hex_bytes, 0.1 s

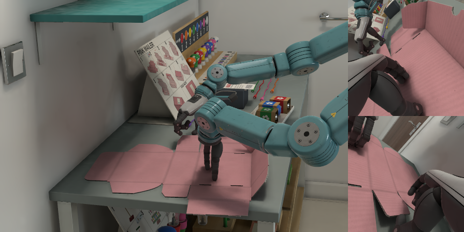R 20 619 1717, -20 97 -16, -72 -26 -64, 29, tips 14 16 107, 16 77 108, 6 43 74. L 88 636 1484, -1 100 0, 6 0 -100, 59, tips 15 -10 125, 22 -84 125, 4 -83 125. Base. Camera 653, -1 30 95, 100 3 0

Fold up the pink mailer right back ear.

8328537BB7FB808802B7580D8097FC8008008008008008008008008008008008006B880280C7FF800800800800800800800800800
